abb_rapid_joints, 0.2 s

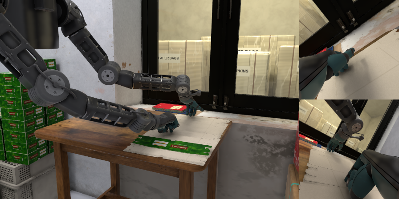R joints 29 -12 -58 42 -32 7 58, 517 253 12, 27 54 -80, 55 59 58, 0, tips 21 44 80, 18 48 125, 6 43 74, -10 40 66. L joints 26 14 4 58 -25 -74 74, 584 496 6, 0 0 -100, -20 -98 0, 0, tips 64 -96 80, 23 -80 105, 5 -84 111, -13 -78 106. Torso joints 372. Camera 671 -836 383, -22 95 -20, 97 22 0
T_ROB_R: MoveAbsJ [28.6,-11.8,-57.6,42.3,-32.4,7.2,58.3], vmax, fine, tool0;
T_ROB_R: g_MoveTo 0.0;
T_ROB_R: Set_thumb [21.2,44.3,80.3];
T_ROB_R: Set_index [17.5,47.8,124.6];
T_ROB_R: Set_middle [6.4,43.3,74.3];
T_ROB_R: Set_ring [-10.1,40.4,66.0];
T_ROB_L: MoveAbsJ [26.3,13.9,3.7,58.0,-24.6,-73.6,74.3], vmax, fine, tool0;
T_ROB_L: g_MoveTo 0.0;
T_ROB_L: Set_thumb [64.0,-95.6,79.8];
T_ROB_L: Set_index [23.0,-80.3,104.9];
T_ROB_L: Set_middle [4.7,-84.4,111.2];
T_ROB_L: Set_ring [-13.2,-78.4,105.8];
Set_torso [371.8];

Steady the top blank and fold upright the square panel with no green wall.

T_ROB_R: MoveAbsJ [28.4,-12.4,-56.9,41.0,-32.7,7.7,57.6], vmax, fine, tool0;
T_ROB_R: Set_thumb [21.4,44.5,81.0];
T_ROB_R: Set_index [16.5,49.4,124.9];
T_ROB_R: Set_middle [6.6,43.1,74.3];
T_ROB_R: Set_ring [-10.1,40.5,66.0];
T_ROB_L: MoveAbsJ [26.7,14.1,3.8,57.1,-24.6,-72.9,74.4], vmax, fine, tool0;
T_ROB_L: Set_thumb [63.9,-95.7,79.7];
T_ROB_L: Set_index [22.8,-80.8,105.3];
T_ROB_L: Set_middle [4.7,-84.3,111.2];
T_ROB_L: Set_ring [-13.2,-78.2,105.8];
